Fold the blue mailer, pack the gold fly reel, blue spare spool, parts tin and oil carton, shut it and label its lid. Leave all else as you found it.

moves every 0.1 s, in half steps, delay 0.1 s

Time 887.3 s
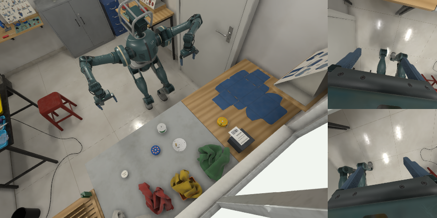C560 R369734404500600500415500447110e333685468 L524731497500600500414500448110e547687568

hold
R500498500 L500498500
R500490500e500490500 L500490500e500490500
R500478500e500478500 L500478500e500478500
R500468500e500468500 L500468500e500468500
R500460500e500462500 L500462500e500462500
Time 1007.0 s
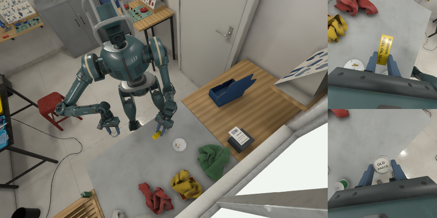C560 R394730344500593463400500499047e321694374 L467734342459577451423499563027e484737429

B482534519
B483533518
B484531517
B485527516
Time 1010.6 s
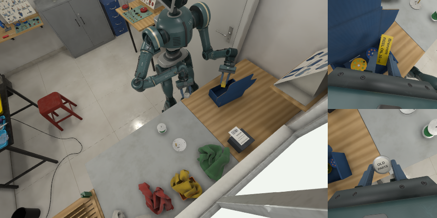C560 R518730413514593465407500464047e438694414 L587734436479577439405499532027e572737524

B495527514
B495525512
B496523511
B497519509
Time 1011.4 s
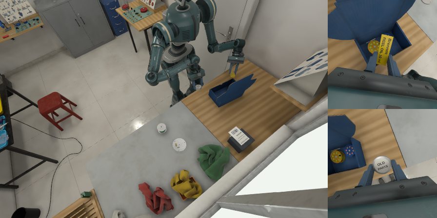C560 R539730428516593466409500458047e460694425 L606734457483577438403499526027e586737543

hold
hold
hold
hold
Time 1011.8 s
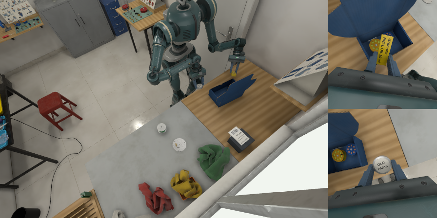C560 R541730430516593466410500457047e461694426 L608734458483577438403499525027e587737544

hold
L502510496507514495500
L503520493512526489500
L504526492515532487500
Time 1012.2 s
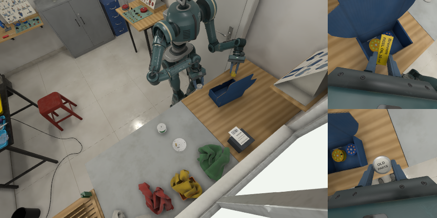C560 R540730430516593466410500457047e461694426 L608735458482578440404500529027e588736544

L502524492515532487500
L503524493514530488500
L503524493515532490500
L504524492515532487500
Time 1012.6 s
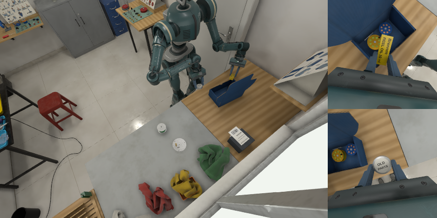C560 R540730430516593466410500457047e461694426 L608741456477586454414505552027e596732541

L504522492515532487500
L505522494514530488500
L505522494514530488500
L505524494515532487500
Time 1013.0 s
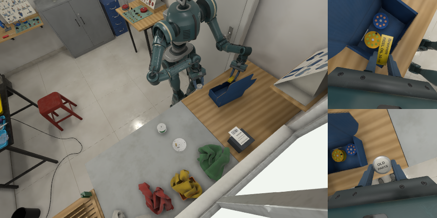C560 R540730430516593466410500457047e461694426 L609746455476593470430505571027e602727536

L507522493515532487500
L506522491515530487500
L506520491514528488500
L504512495507518493500
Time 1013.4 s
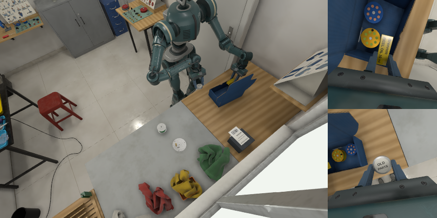C560 R541730430516593466410500457047e461694426 L611751453481597487450501586027e605721530

hold
hold
hold
hold
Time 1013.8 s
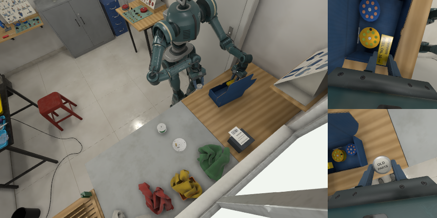C560 R541730430516593466410500457047e461694426 L611753452483598492457500590027e606719528

hold
L497500499
hold
L499500498
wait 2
L493534505
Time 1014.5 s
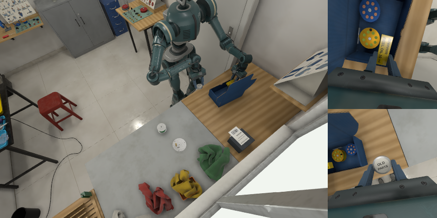C560 R541730430516593466410500457047e461694426 L611753452483598492457500590027e606719528

L488568508
L493584507
L499578503500500500500
L500562500
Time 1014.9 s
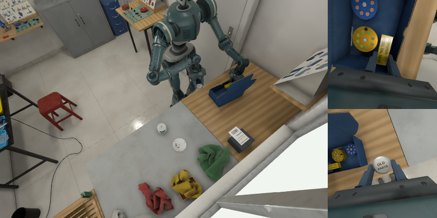C560 R540730430516593466410500457047e461694426 L609765453483598492457500590027e604723531

L500540500500500500510
L500518500500500500506
hold
hold
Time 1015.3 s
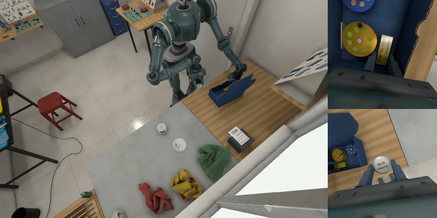C560 R540730430516593466410500457047e461694426 L609775453482598492457499590033e602724531

hold
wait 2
L502456499
L502412499e508490494
L504394499498496501500
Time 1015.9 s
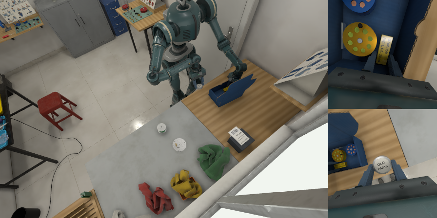C560 R541730430516593466410500457047e461694426 L609771453482598492457499590033e603723531

L507404500499490503496
L521436498500480507500
L531468496500472510496
L535482495498468511500
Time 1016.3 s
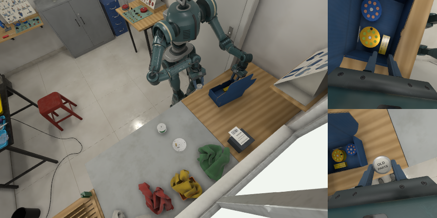C560 R540730430516593466410500457047e461694426 L612752453481598490449499586029e605720529

R506502501 L537484494498466511496
R540520509507500503500 L537484494498466511500
R578538515512500507500 L537484494498466511497
R594546518512500507500 L538486496498466511500
